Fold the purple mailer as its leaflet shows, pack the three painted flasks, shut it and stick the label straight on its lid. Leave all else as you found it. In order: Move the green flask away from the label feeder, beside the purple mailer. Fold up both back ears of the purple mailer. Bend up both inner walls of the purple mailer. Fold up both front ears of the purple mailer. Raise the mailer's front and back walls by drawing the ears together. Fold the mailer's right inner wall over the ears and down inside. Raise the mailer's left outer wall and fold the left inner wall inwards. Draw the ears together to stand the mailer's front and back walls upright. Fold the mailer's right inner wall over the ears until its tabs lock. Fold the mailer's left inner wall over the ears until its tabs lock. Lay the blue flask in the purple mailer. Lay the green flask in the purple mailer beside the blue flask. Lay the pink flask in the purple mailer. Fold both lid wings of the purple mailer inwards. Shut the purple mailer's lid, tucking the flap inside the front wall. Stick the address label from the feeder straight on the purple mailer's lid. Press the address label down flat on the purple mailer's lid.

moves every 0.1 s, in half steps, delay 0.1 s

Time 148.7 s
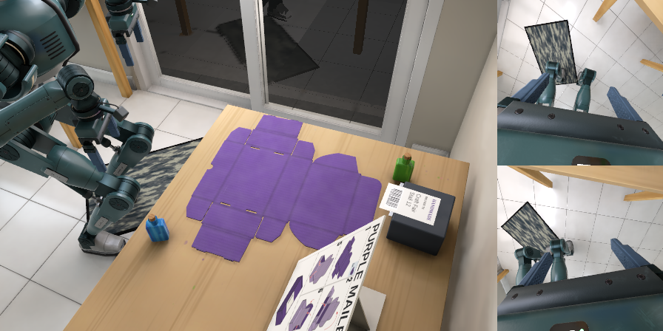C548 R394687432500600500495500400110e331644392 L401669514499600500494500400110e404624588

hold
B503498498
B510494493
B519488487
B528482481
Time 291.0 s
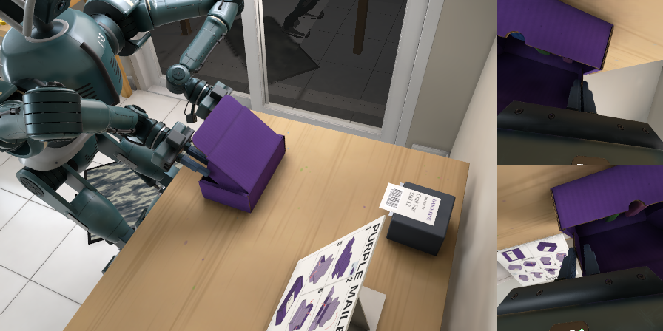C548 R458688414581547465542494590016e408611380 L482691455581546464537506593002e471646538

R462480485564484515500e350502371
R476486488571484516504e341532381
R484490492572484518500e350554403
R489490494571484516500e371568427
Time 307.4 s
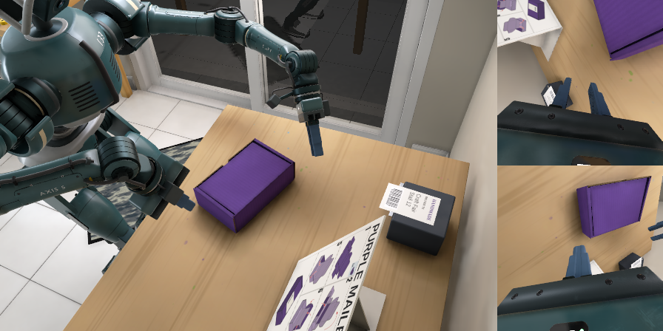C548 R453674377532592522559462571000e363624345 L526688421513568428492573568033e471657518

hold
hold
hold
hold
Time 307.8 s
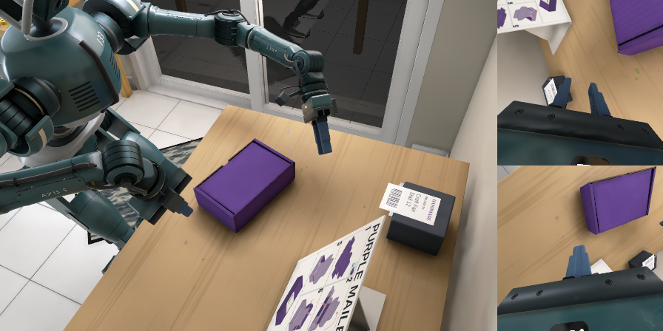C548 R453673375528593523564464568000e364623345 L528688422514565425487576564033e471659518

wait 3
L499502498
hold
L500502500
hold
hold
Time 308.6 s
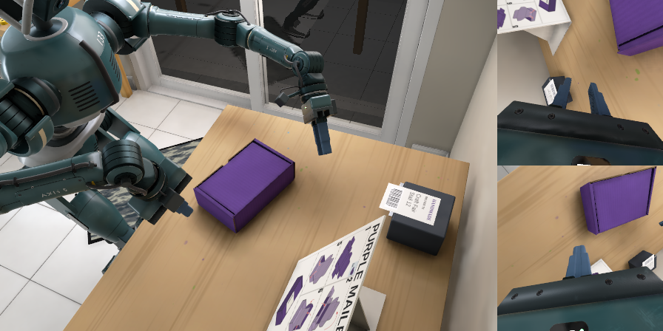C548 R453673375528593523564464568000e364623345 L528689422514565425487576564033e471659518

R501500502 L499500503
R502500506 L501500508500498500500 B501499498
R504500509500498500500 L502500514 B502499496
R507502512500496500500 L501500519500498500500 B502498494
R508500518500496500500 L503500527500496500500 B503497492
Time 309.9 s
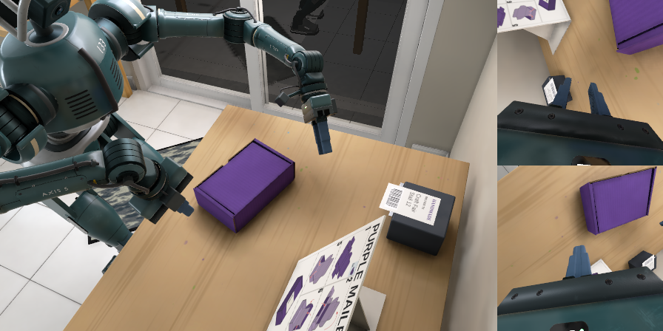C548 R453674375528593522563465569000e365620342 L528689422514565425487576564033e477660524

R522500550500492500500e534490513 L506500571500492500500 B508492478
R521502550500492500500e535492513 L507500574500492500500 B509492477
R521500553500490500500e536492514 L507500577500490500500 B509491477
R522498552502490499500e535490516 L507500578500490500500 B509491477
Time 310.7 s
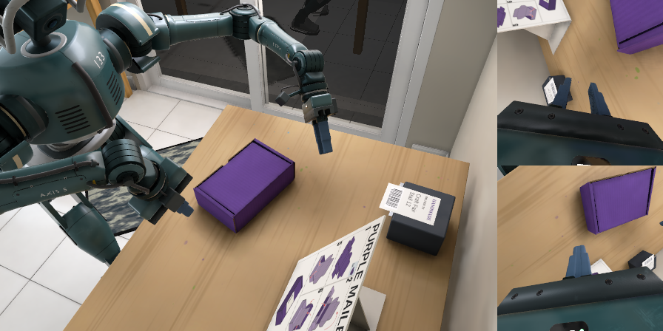C548 R453673375528593523563464569000e366616338 L528689422514565425487576564033e481659526

R522498551500492500500e536490519 L507500574500490500500 B508492477
R520498550499492498500e533488520 L506498571500492500500 B508492478
R520500545499492498500e532492518 L506500569500492500500 B508492479
R520500543500492500500e531496516 L505502566500492500500 B508492480
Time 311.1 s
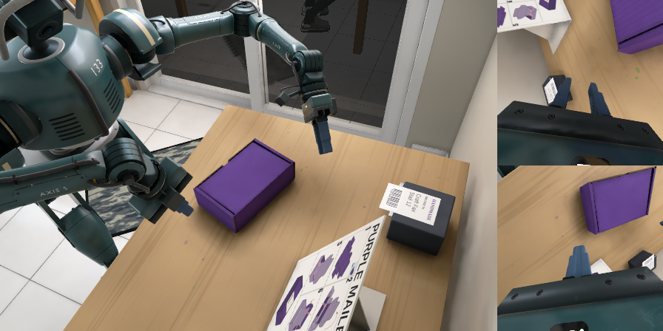C548 R453673375528593522564465568000e367614337 L528688422514565425487576564033e481656526

R518500543502492499500e530498514 L505500561500494500500 B508493482
R516500539502492499500e527498513 L504500557501494502500 B507493483
R516500536500494500500e526496514 L505500551500494500500 B506494484
R513500532500494500500e523496514 L504500545500494500500 B505495485
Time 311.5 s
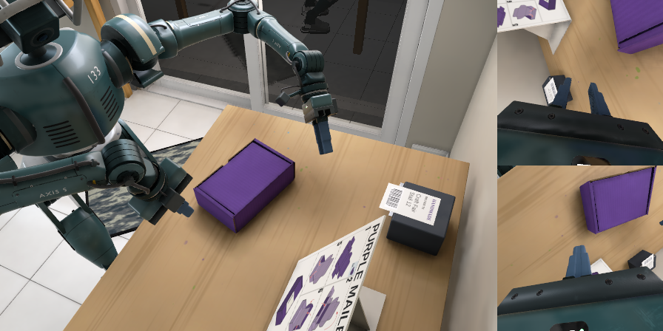C548 R453673375529593523563464569000e367613335 L528689422514565425487576564033e480653526

R512500530500494500500 L504502543 B505495487
R511500523500496500500 L503500535500496500500 B504496489
R508500520 L502498528 B503497491
R507500516500498500500 L501500524500498500500 B503498493
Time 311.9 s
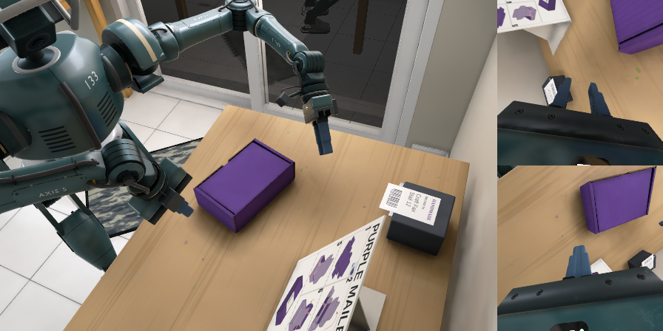C548 R453673375528593523564464568000e368613335 L528689422514565425487576564033e479651525

R504500510 L501502516500498500500 B502498495
R501500504500498500500 L501502507
R500500503 L499500504
hold
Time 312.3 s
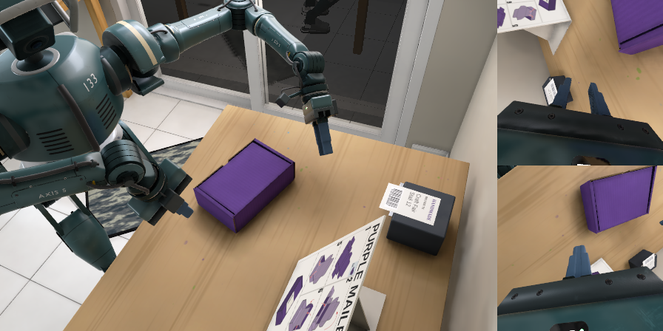C548 R453673374528593522564464568000e367613334 L528689421514565425487576564033e479649524

hold
hold
hold
L537502480485490510500
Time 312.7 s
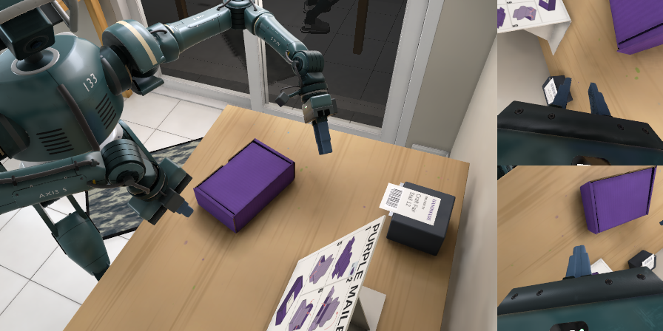C548 R453674375528593522564464568000e368613335 L528689422514565425487576564033e478649524

R500500500 L573506460471482522500
L587510451466480526500
L587506451465480524500
L586506452464482526500
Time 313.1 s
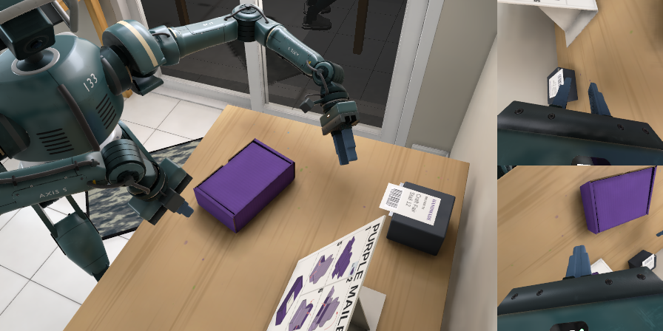C548 R453674375528593522564464568000e368613334 L543690414515551415468584544033e484654517

L579506457466484526500
L551504474479490516500
L518500490
hold
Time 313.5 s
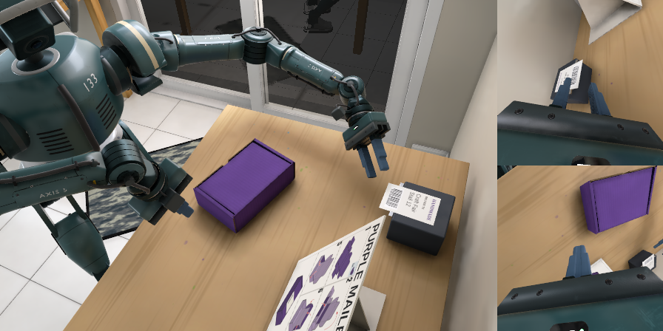C548 R453674375528593522564464568000e368613335 L557691406517535408453585524033e489664503

hold
hold
L508510472499502501500
L516518443500504503500
L514520440
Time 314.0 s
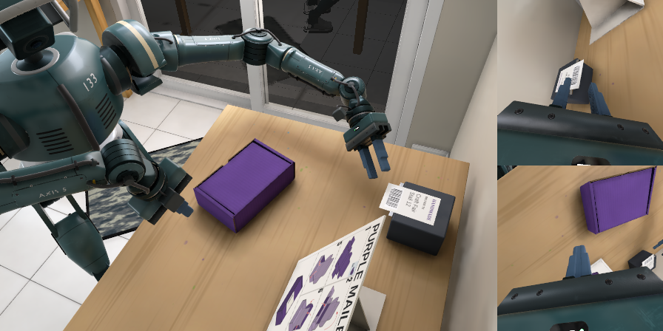C548 R453673375528593522564464568000e368613334 L558691404516535408453585524033e489665500

L507514456500500500466
L504506476
L503500489
L501494496
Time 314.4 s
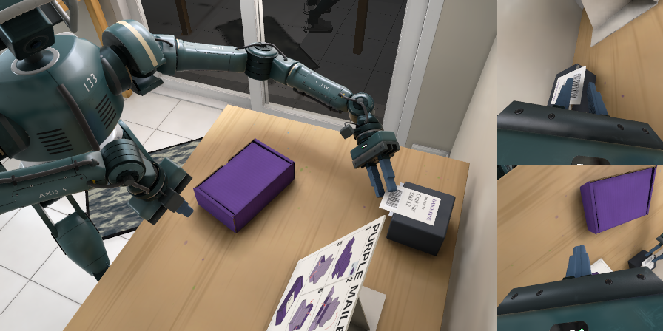C548 R453674375528593522564464568000e368613335 L560694394515535408453585525023e491667489

L501492499
L503492500
hold
hold
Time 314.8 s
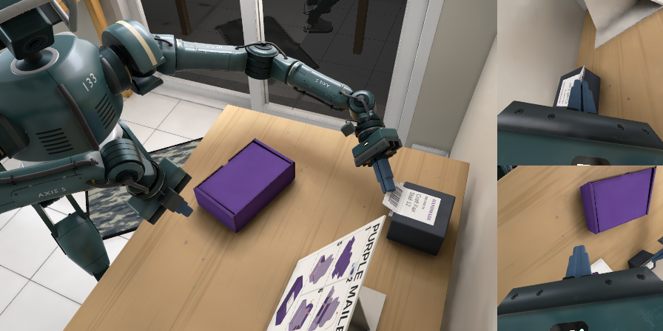C548 R453673375529593522563464568000e368613334 L560691393516534407454586523001e492666488

hold
L499504501
L500492500
L504480499503500503500
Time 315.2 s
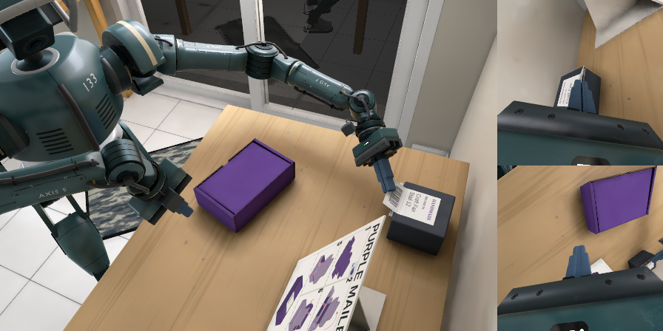C548 R453674375528593522564464568000e368613334 L560691393515534407454585524000e492666488

L508466497
L511464494
L515464493
L520462491
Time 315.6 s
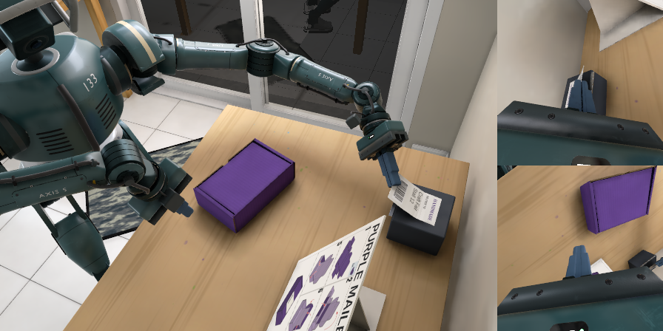C548 R453674375528593522564464568000e368613334 L562684392515535408453585525000e493663487

L521456487
L514440491
L499428499
L462450513501502499500
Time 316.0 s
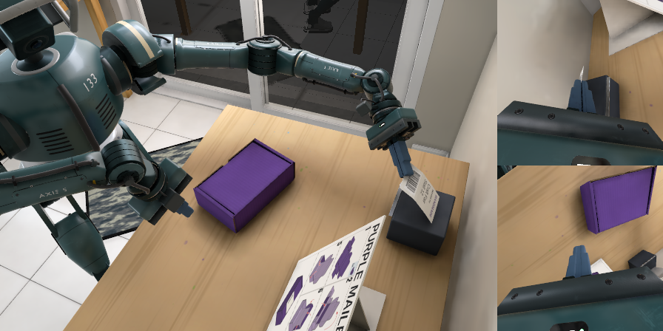C548 R453674375528593522564464568000e368613335 L566672390515535408453585525000e494658481

L422486522501506499500
L403506528500508500500
L397508528500510500500
L394506528500510500500
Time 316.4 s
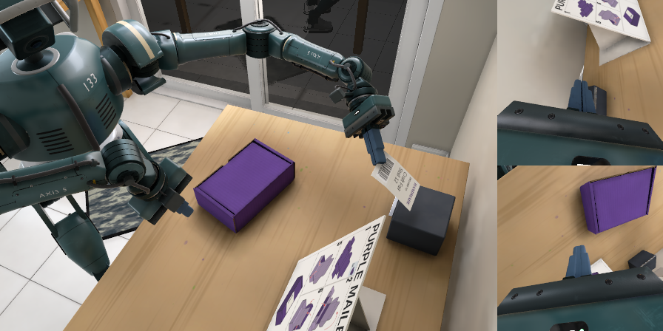C548 R453674375528593523564464568000e368613334 L549669395511536407454585527000e492656497

L393506529500510500500
L393506529500510500500
L394506528500510500500
L394506528500510500500
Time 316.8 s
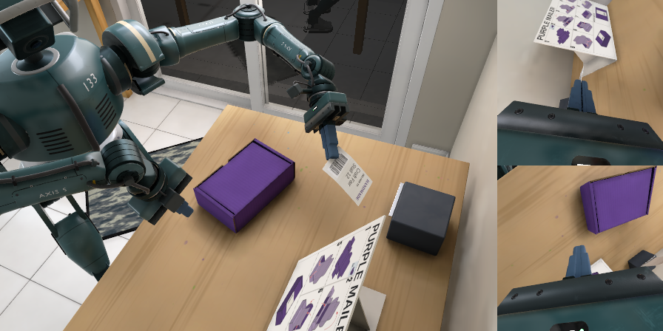C548 R453674375528593523564464568000e368613334 L526670401506536407456585530000e485653514

L393506529500510500500
L394506528499510501500
L394506528499510501500
L394508528500510500500
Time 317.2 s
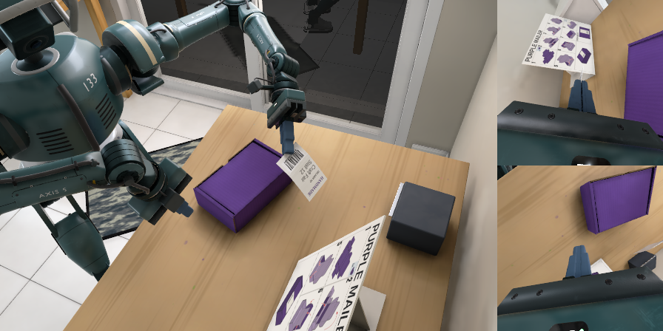C548 R453674375528593523564464568000e368613334 L502672408499536407458585533000e477648527

L394506528500510500500
L397506528500510500500e459482536
L400506528500510500500e458488534
L432504518
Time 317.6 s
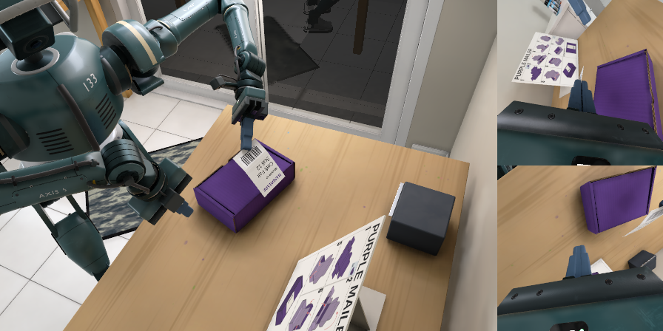C548 R453674375528593523564464568000e368613334 L479673414493536407460585535000e467642536

L472502506
L497500500499502501500
hold
L501500499
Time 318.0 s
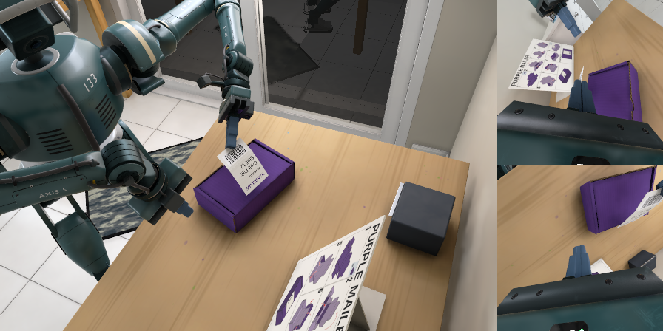C548 R453674375528593522564464568000e368613334 L473673416491535407461585536000e463641539

hold
R501500501 L500502500
R524510529501498507500 L497516500501502499500
R553520563503496514500 L494536500501504499500
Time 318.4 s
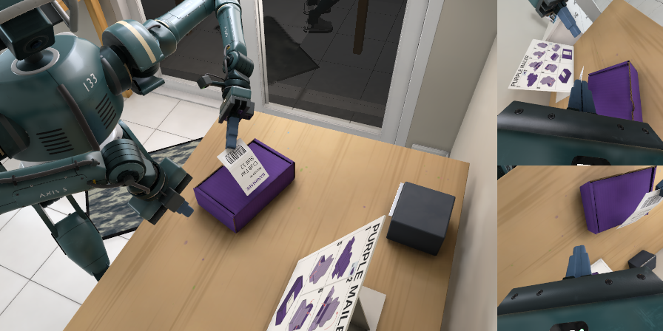C548 R453674375528593523564464568000e368613335 L473674415491535407461585536000e463641539

R570526583506496517500e603522564 L490548507500504500500
R572528584506498517500e601526577 L482548519
R567534580503498517500e597536584 L478546523
R564544577499498516500e592546592 L480546520
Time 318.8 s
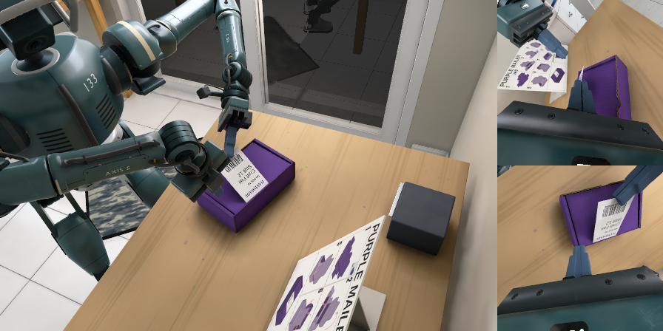C548 R468680393514595527566471569000e388618347 L470684418489535407462585537000e463643539

R562558569493498513500e583552601 L485548516
R557568559489498511500e570570602 L487548513
R536550538490500507500e545562569 L493532507501502499500
R514522514e514536522 L497514503
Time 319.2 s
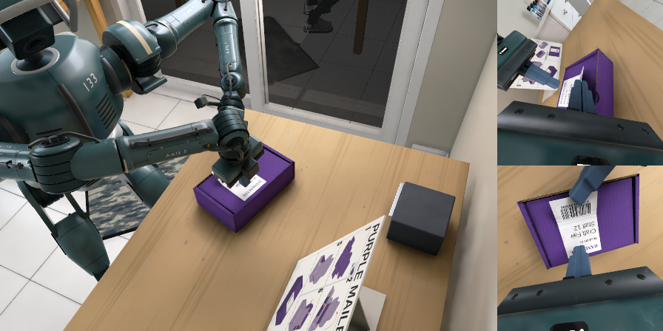C548 R480693408503597522567481572000e406630369 L467694421489535407462585537000e461647541

Re504516499
R500500497500500500500
hold
hold
